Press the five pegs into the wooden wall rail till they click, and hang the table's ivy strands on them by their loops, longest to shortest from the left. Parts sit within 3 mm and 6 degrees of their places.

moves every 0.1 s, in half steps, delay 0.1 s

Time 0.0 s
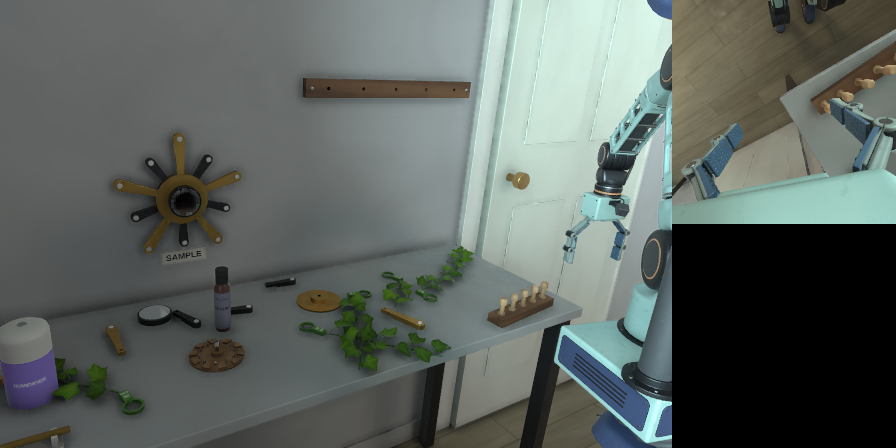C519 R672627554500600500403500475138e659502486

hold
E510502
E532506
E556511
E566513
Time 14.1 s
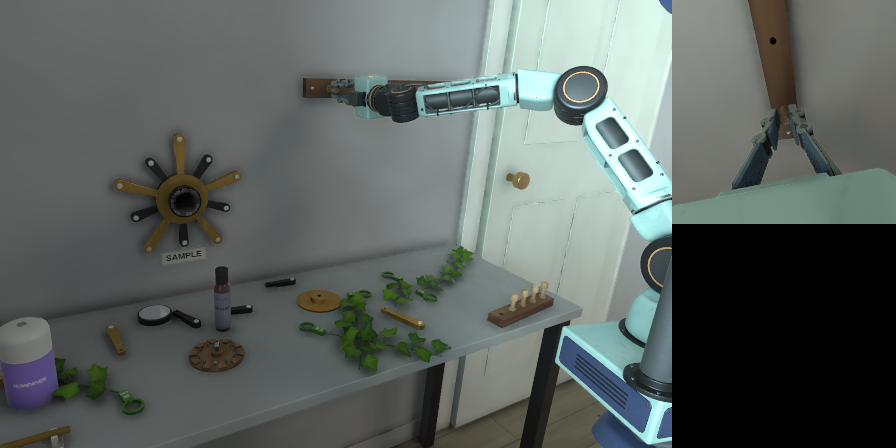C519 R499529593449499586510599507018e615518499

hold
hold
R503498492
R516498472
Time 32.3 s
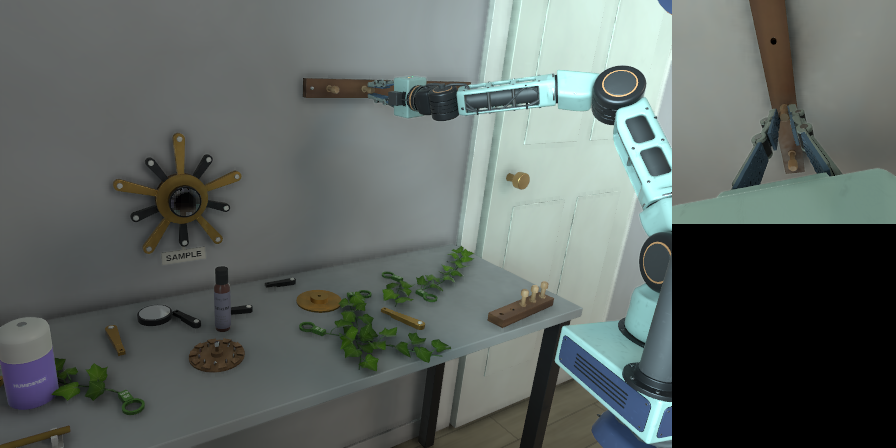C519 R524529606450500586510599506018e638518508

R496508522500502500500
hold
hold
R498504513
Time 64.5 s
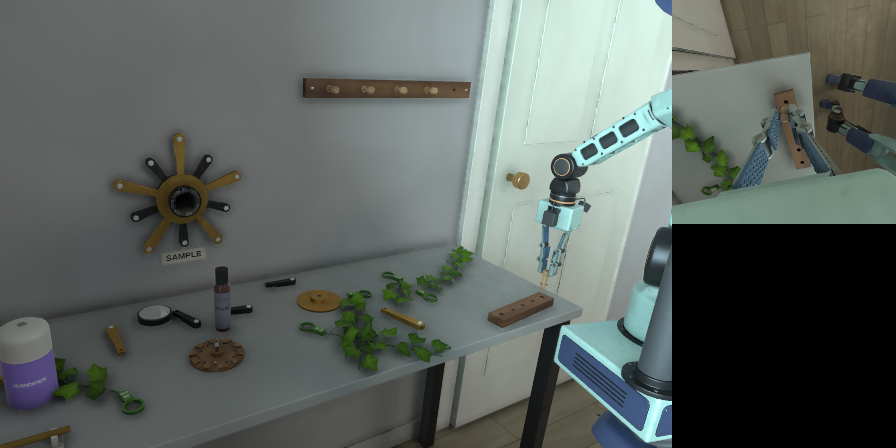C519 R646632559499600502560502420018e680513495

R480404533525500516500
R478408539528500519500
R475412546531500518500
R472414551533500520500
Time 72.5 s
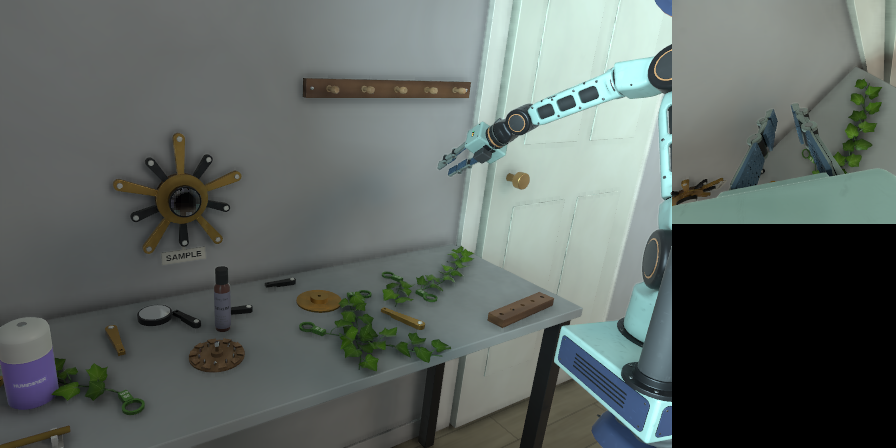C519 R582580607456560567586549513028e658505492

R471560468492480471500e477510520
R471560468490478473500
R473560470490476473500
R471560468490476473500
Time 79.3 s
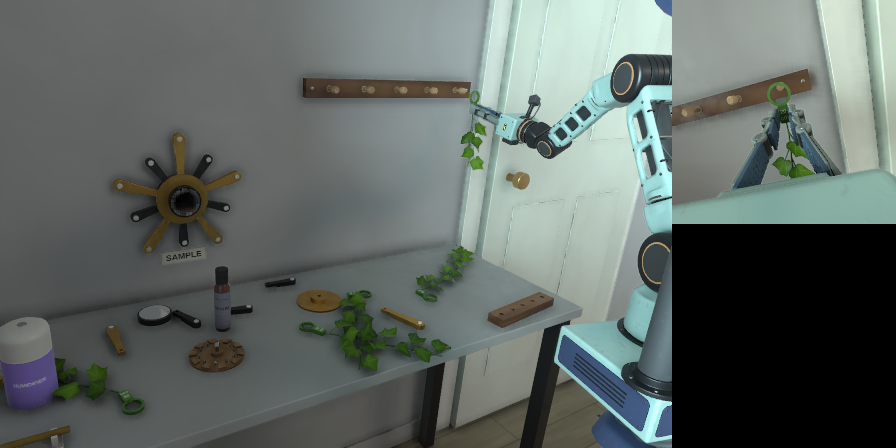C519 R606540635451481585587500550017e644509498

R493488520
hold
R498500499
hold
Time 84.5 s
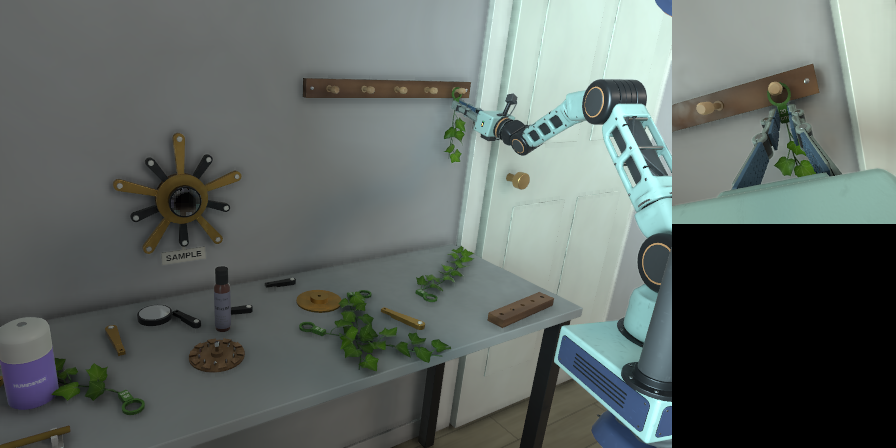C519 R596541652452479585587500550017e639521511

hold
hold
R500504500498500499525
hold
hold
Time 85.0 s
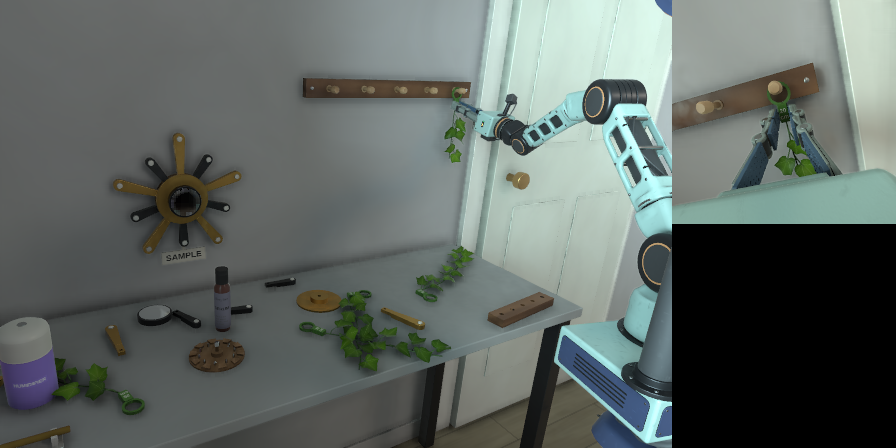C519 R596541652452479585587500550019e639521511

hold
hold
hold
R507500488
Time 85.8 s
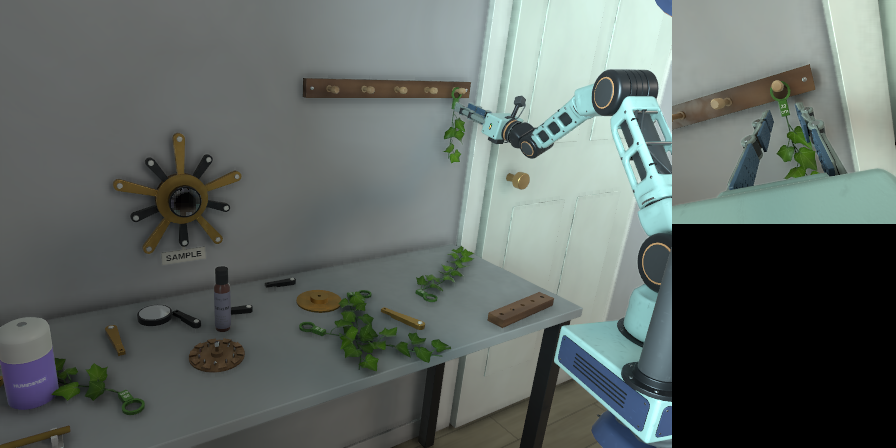C519 R600542643451480585587502550042e641516507

R496536442474496515500
R491536458468496519500
R488536466467496518500
R488530469467496518500
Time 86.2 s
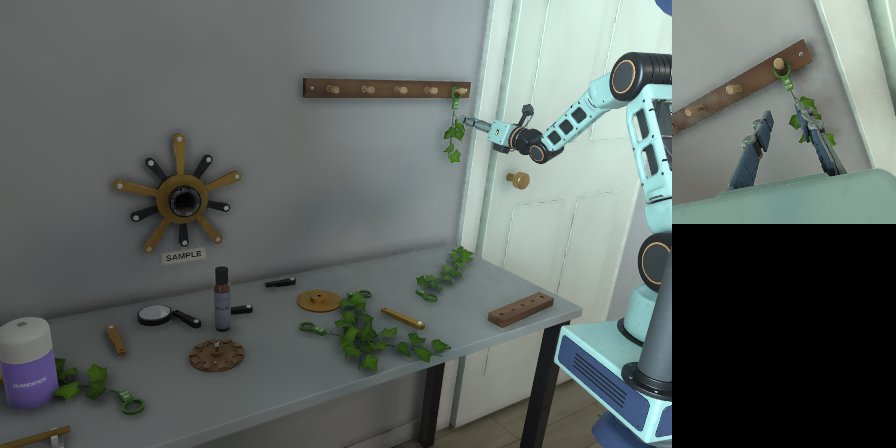C519 R600550630451492587584523550042e643508497

R488530469467498518500
R487534470467500518487
R486532472468502519500
R486532472467504518500
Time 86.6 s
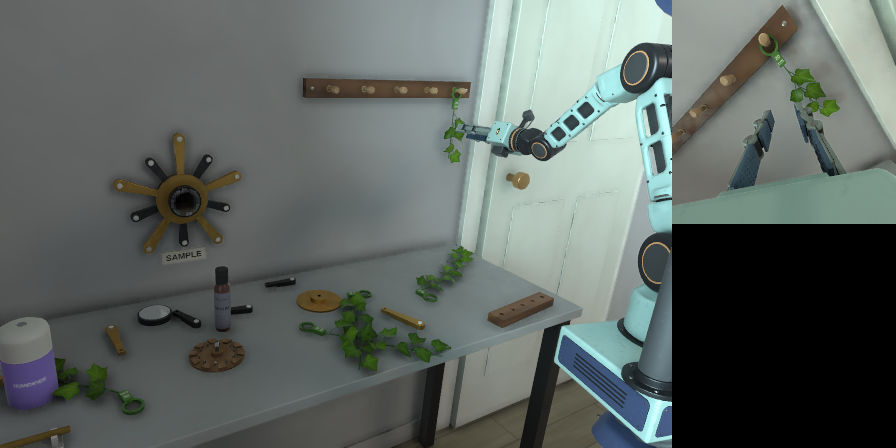C519 R597557624450507587579546542034e645504491

R484532471467504518500
R486532472468504519500
R486534472468504516500
R485532474468506516500
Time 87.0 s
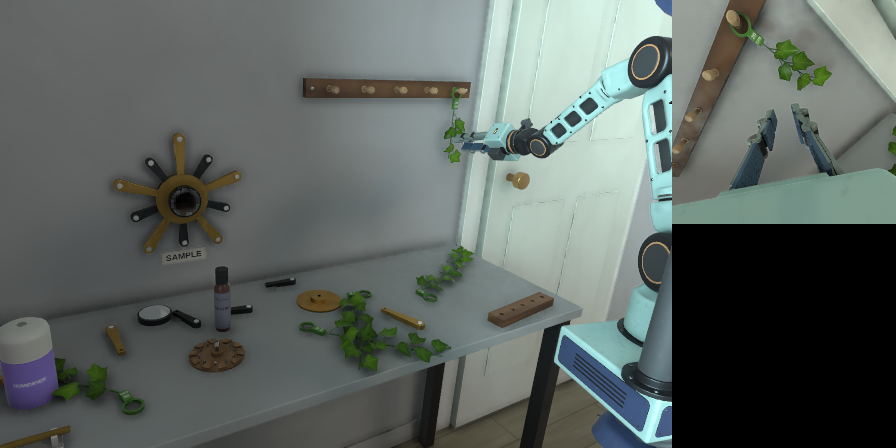C519 R594564618451519585573563528029e645502486

R485532474467508518500
R485536474468510516500
R485534474470512517500
R483532472470512517500
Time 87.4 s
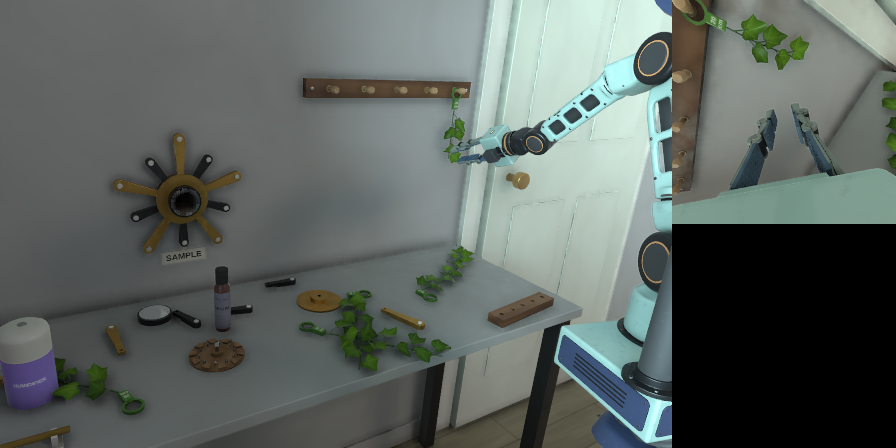C519 R591571612453533582565576506029e646500483

R485532474468512516500
R484534475469514514500
R484534475469514514500
R480534473469514514500
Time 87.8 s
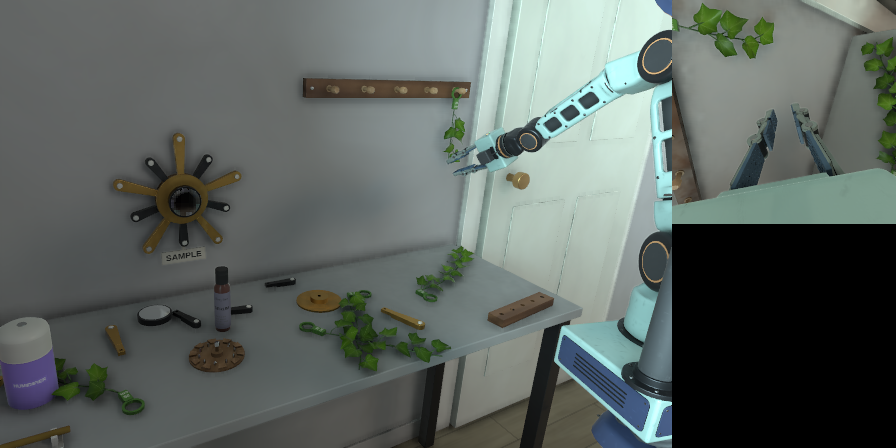C519 R587579605457548576553582478029e647500482

R485532476469516514500
R482534474469518514500
R484536475470520513500
R482536474472520511500
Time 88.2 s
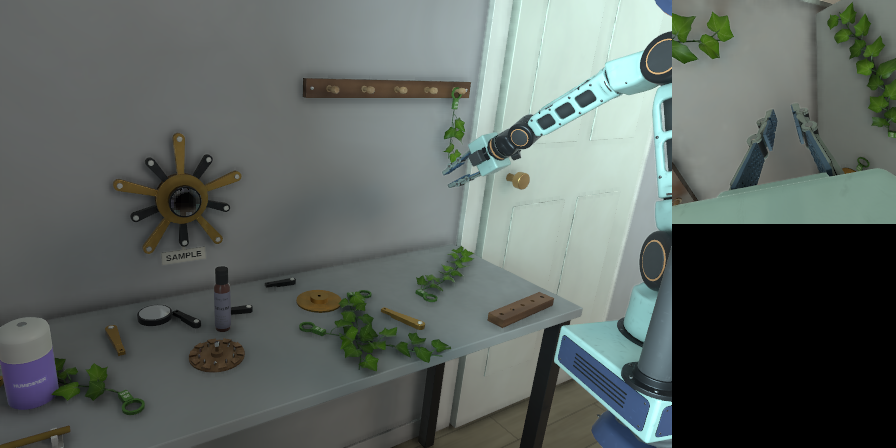C519 R584586600460560569539579453029e649500484

R483534472472520511500
R485532474472520511500
R485532474472522511500
R484534475474522511500
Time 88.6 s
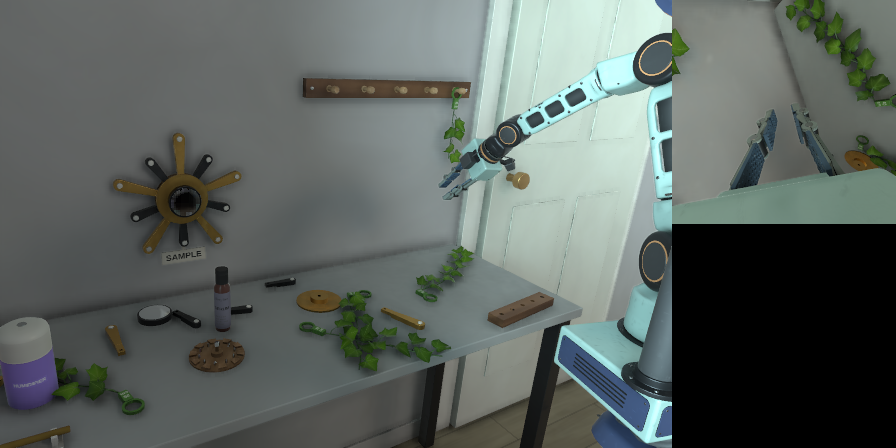C519 R580594594465571561523569432029e647501486

R484534475474524508500e472506507
R484534475474524508500e471506508
R484532475474526508500
R486534475474526508500
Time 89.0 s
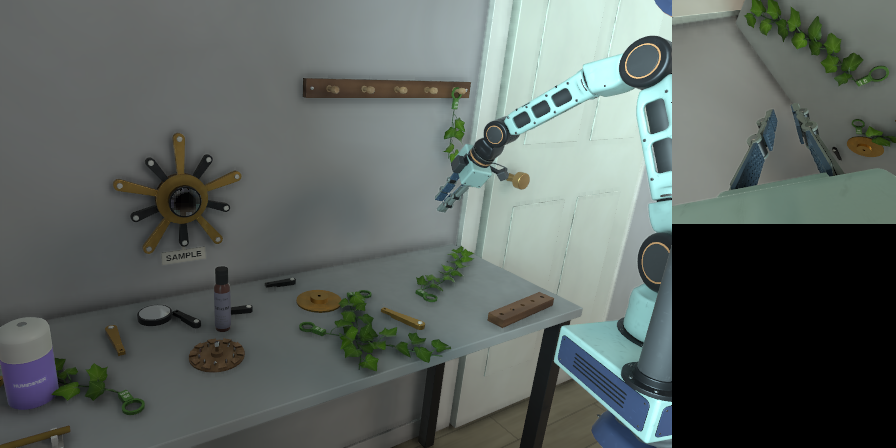C519 R576601588470580552505555417029e642502488

R484534475475526506500
R485536476475528504500
R484534475475528504500
R485536476478528503500
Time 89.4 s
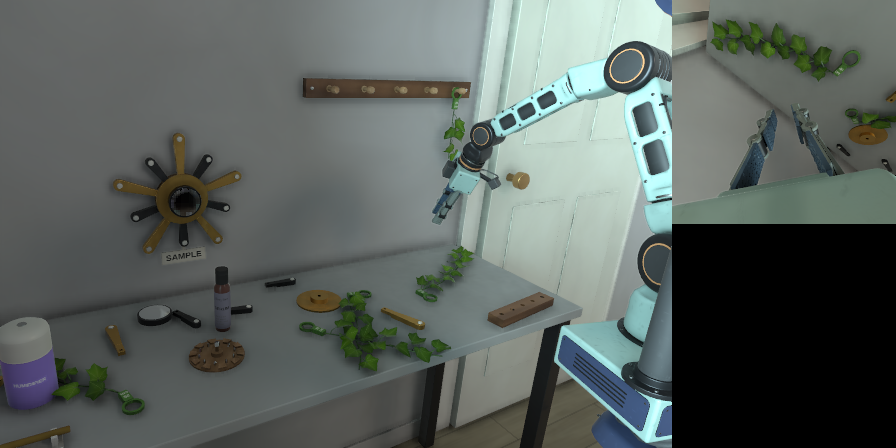C519 R574608584476587542487540409029e636505491

R487534478478528503500
R485536476476530502500
R486536479477530500500
R485536476480530500500
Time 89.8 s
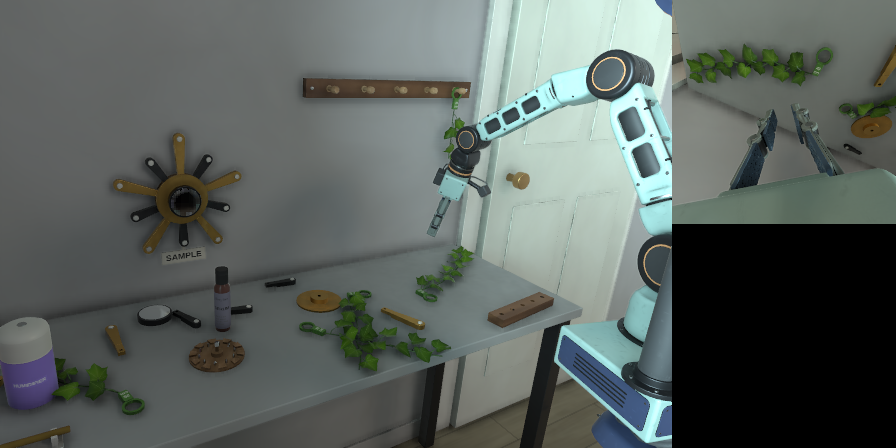C519 R570617578483594529463521410029e631509495

R487536478481530498500
R488538479480530497500
R487538480480532497500
R487538480481532496500
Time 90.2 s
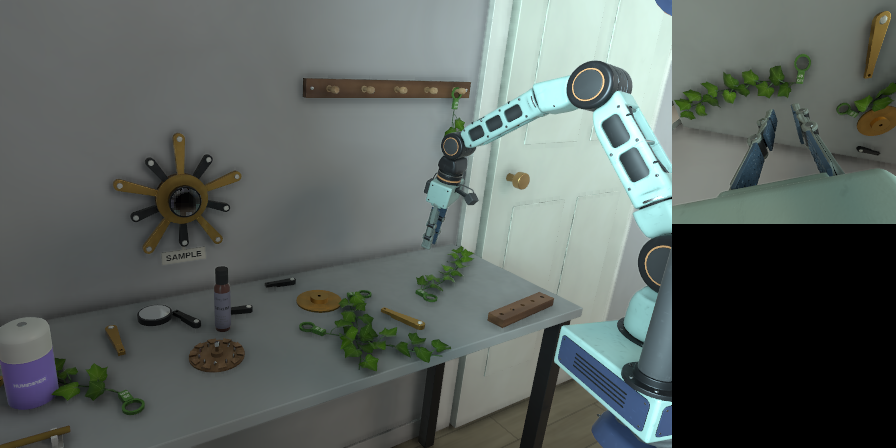C519 R568624573489598519445510417029e624514499

R487538480481532496500
R489546482482530494500
R489556482483530492500
R490560483488526493500
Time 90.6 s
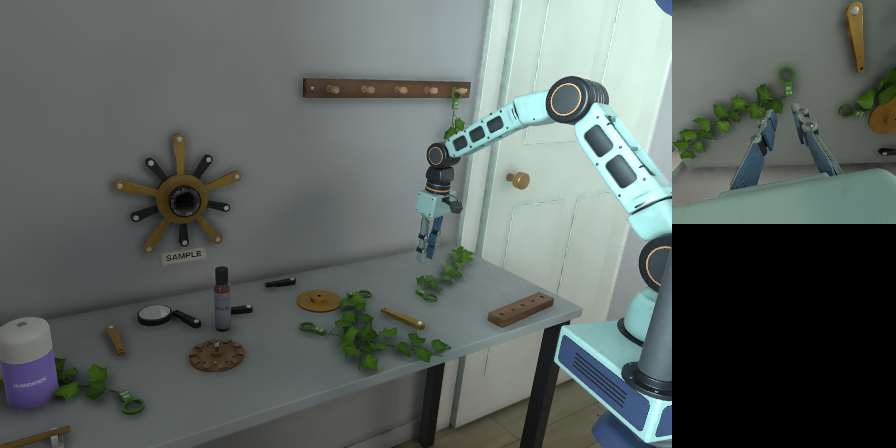C519 R565634568497600505425501434029e617521504

R493558490492516497500
R498544496
hold
R501502498500500500500
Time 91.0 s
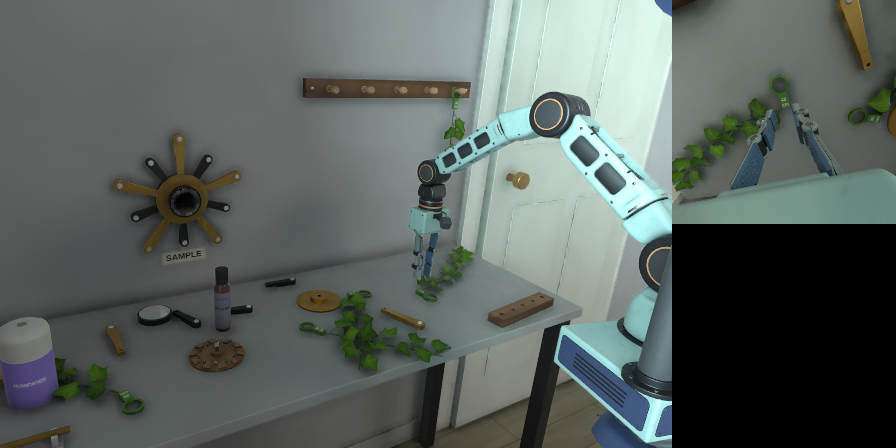C519 R563645567500600500418500442029e612529508

R500498500
hold
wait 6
R500498500
hold
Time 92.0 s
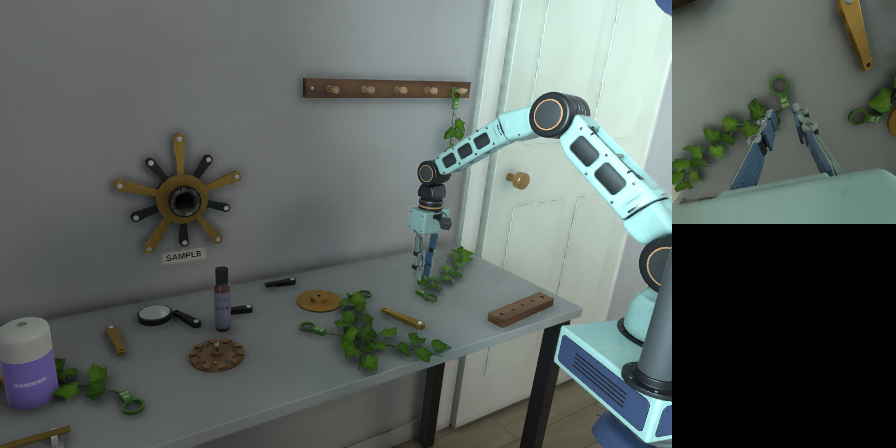C519 R563645566500600500418500442029e611529508

hold
hold
R502516494500498500500
R503532490500494500500
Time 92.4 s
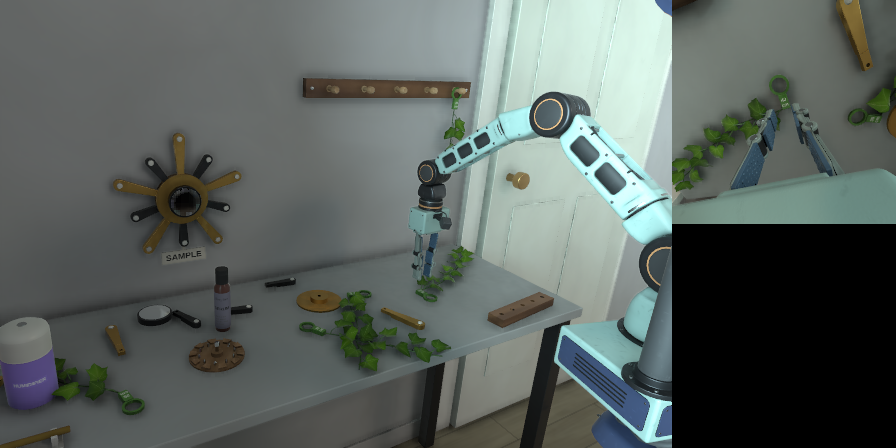C519 R563645566500600500419500442029e612529508

R503542490500494500500
R502542491500496500500
R501534496
R501524498500498500500
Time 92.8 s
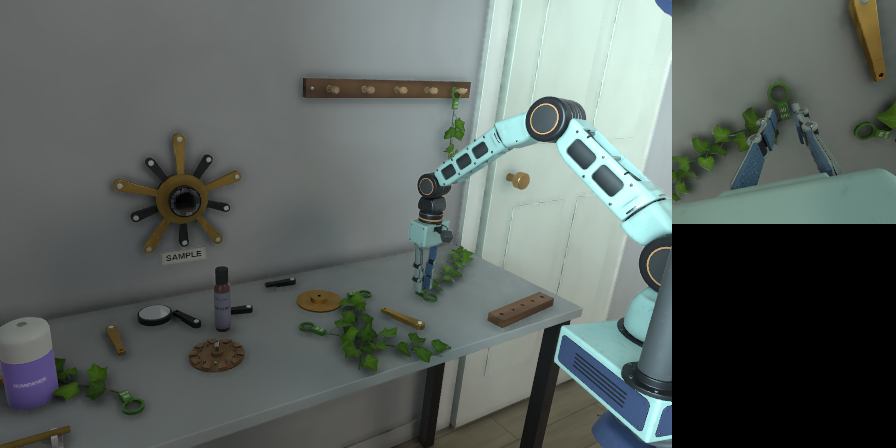C519 R564654564500600500421500439029e611532510

R500512500
R500504500
hold
R500500500500500500485
hold
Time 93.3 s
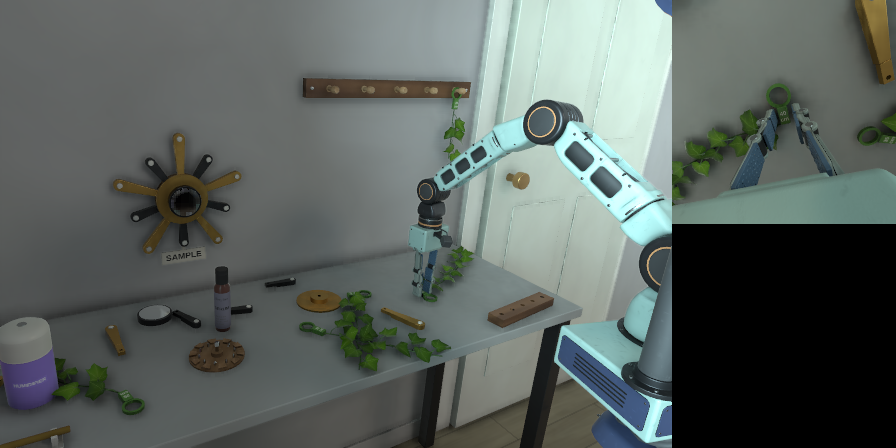C519 R564656564500600500421500438029e610533511

hold
hold
hold
hold
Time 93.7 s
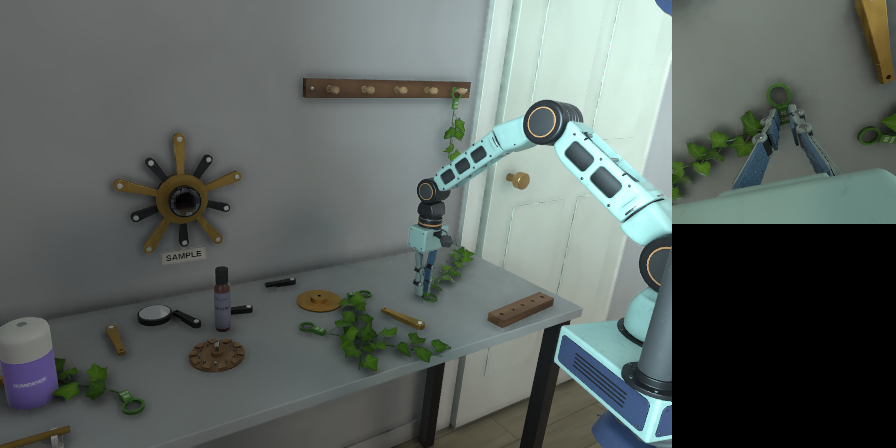C519 R564656564500600500421500438017e610533511

R500480500500500500496
R500458500502500501500
R498434499503492502500
R497422500508484503500
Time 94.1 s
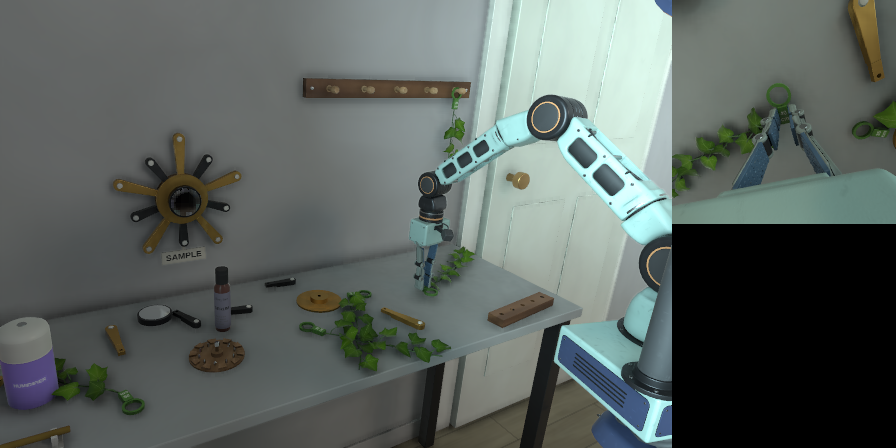C519 R564650564500600501422500438017e611531509

R496426502511476506500
R494442501514470505500
R493452502516468505500
R492454501516468505500
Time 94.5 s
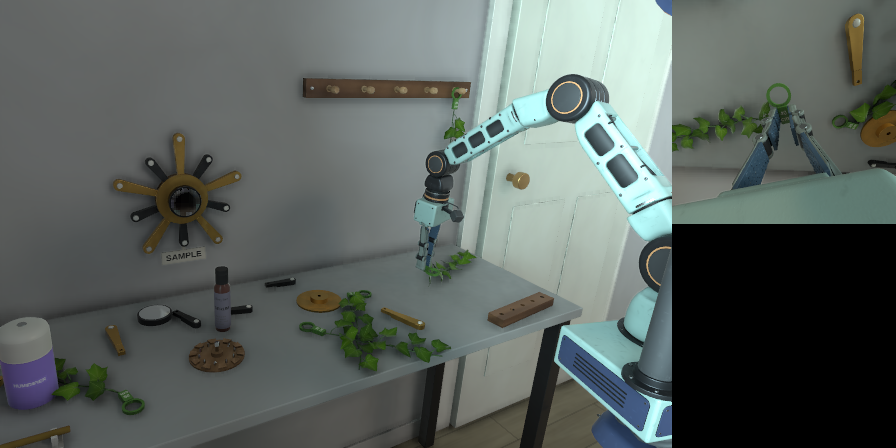C519 R563636565495599509435504424017e616520503

R492454501518468503500
R490458503518468503500
R489458502517468500500
R489458502517468500500
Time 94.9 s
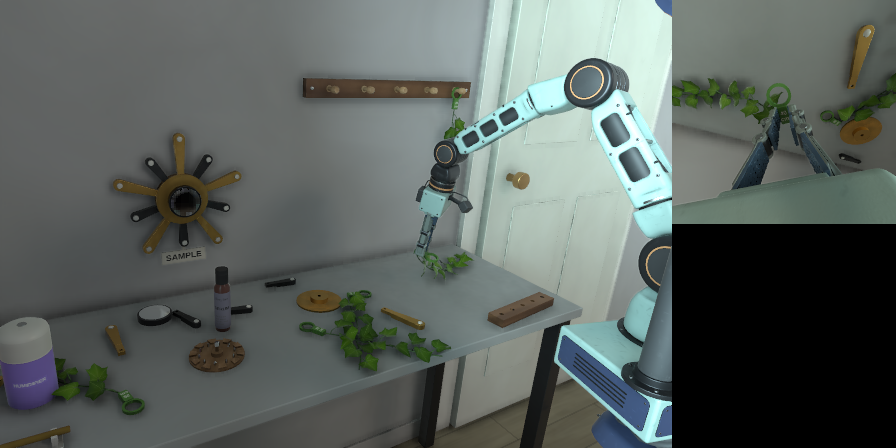C519 R561626565488597521456513411017e621513496

R486456502520470500500
R486456502520470500500
R484458501521470498500
R485458504521470498500
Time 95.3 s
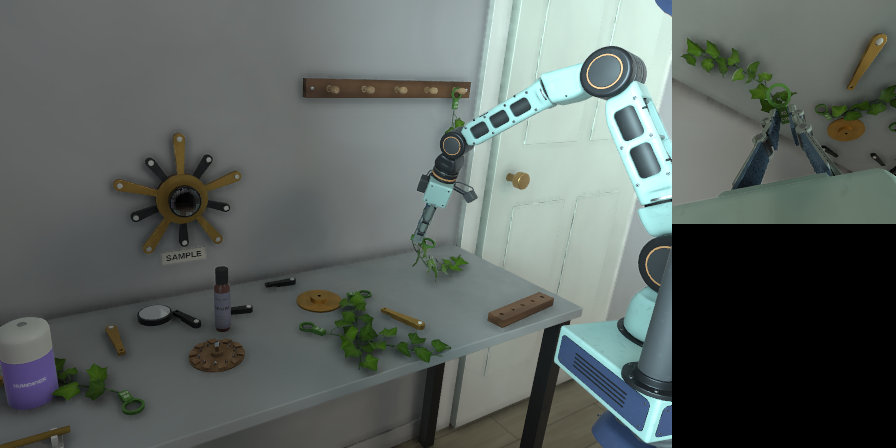C519 R558616565482593532478527406017e625507490

R483458502522470497500
R483458502522470494500
R480458503522472494500
R480460503522472494500
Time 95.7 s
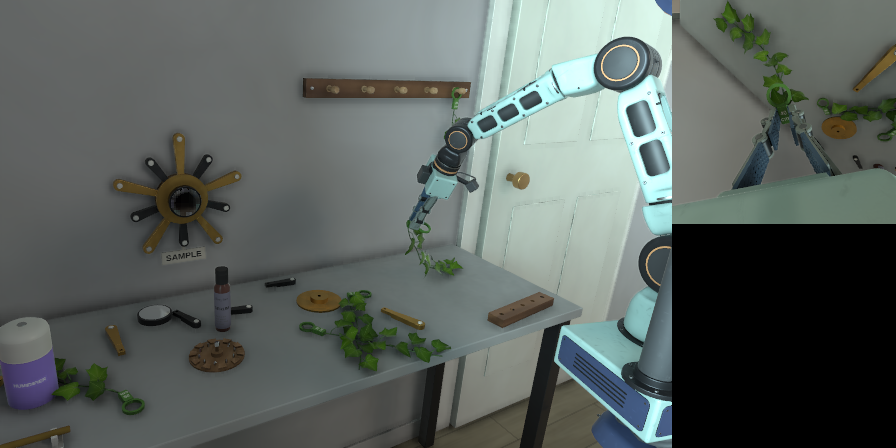C519 R555608566477588541497541409017e627503484

R482460504524472495500
R480458503525472494500
R480458503524474491500
R478460503524474491500
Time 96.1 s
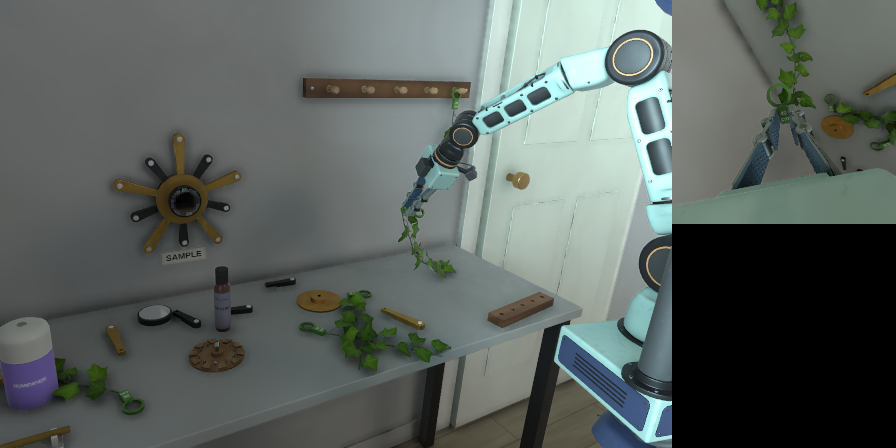C519 R550599567471581550518556420017e629501479

R476460505526476492500
R478462503526476489500
R476462502526476489500
R476462505526478489500
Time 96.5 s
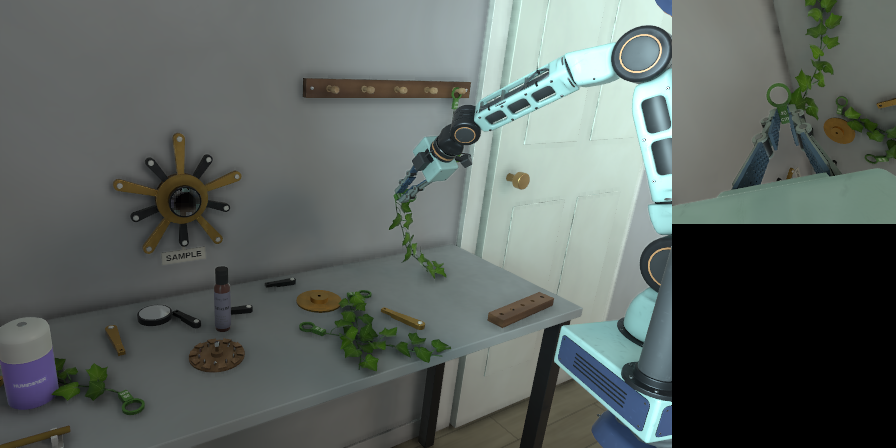C519 R545589567466572560540569440017e628499474

R475460504528478489500
R475460504528480489500
R475462504528480486500
R474462505528480486500
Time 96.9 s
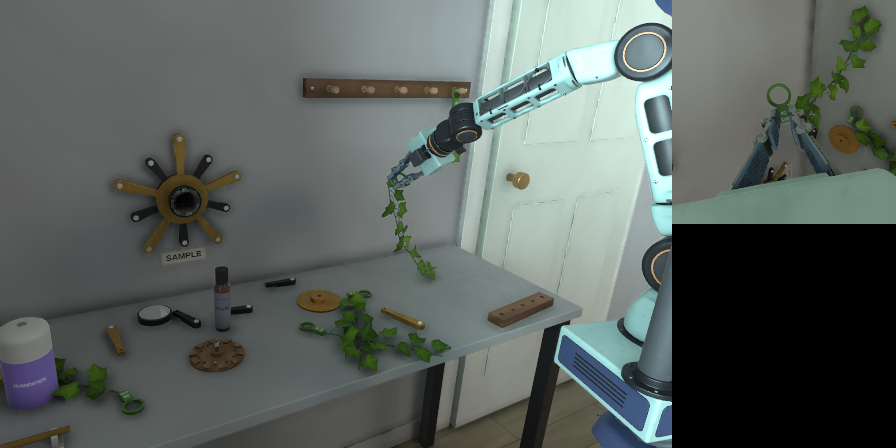C519 R539581568461562568554575463017e627498470

R474462505528482486500
R474462505529484484500
R472462504529484484500
R472462504529484484500
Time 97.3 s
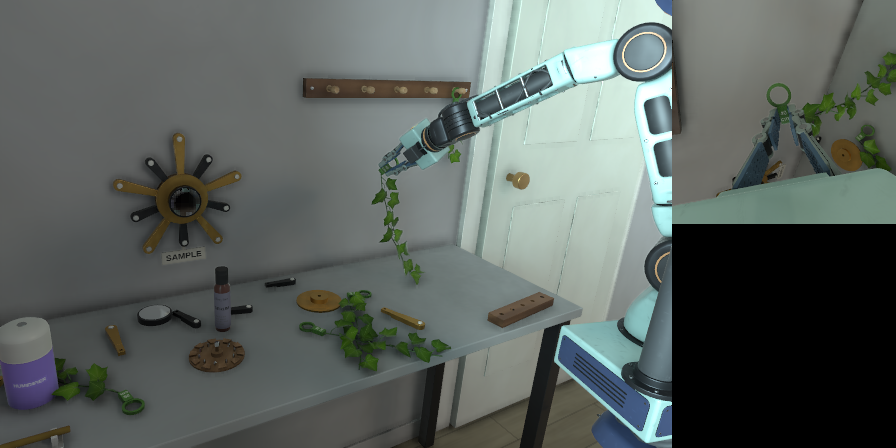C519 R533572569458552575567573487017e625498467

R474462505529484484500
R474462505530486483500
R474462505532486484500
R472464504530488483500
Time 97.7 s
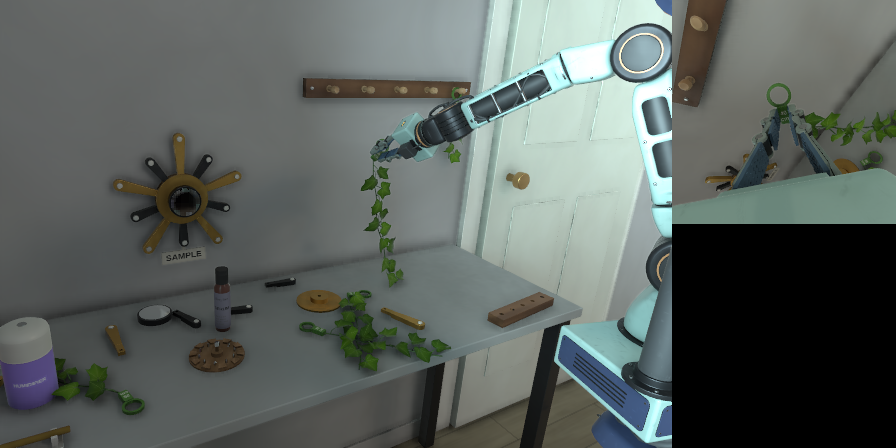C519 R527564570455540580576564511017e623498466

R472464507530488483500
R472462507532490481500
R474464508532492481500
R472464507530492483500
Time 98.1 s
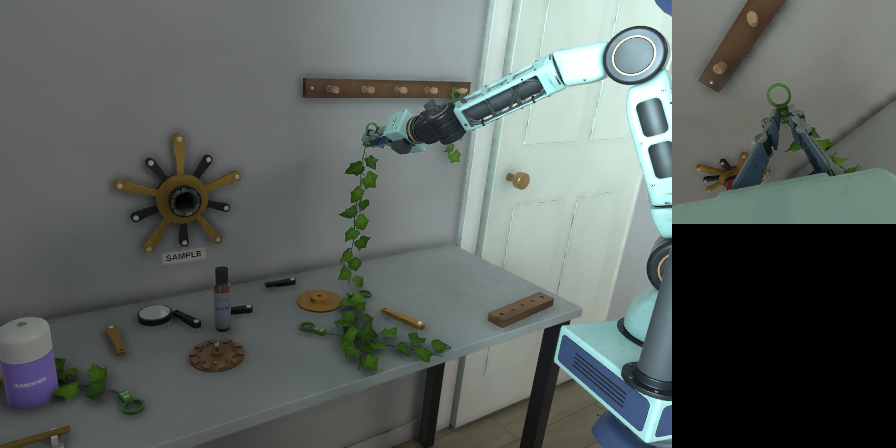C519 R522557572452529583581550529017e620499467

R471464508530492483500
R473464510532494481500
R474464511532496481500
R472466511532496481500
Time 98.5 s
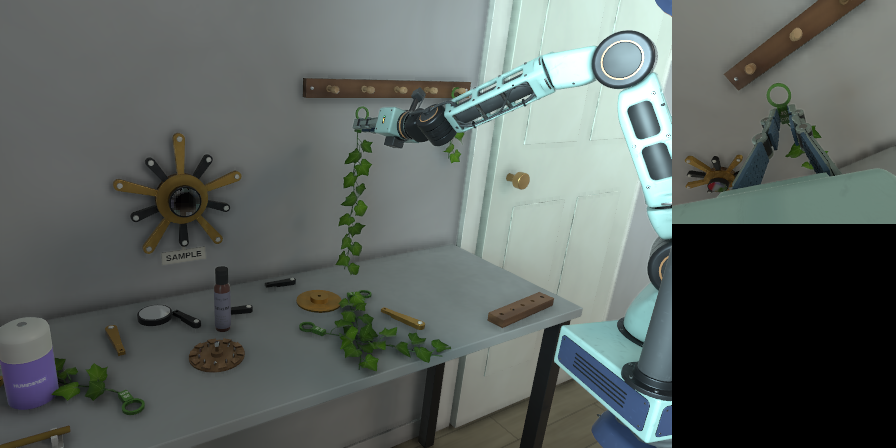C519 R516549574451516586585529544017e616501468

R468460516532498481500
R465458524529498482500
R464462531520498487500
R470472533510500493500
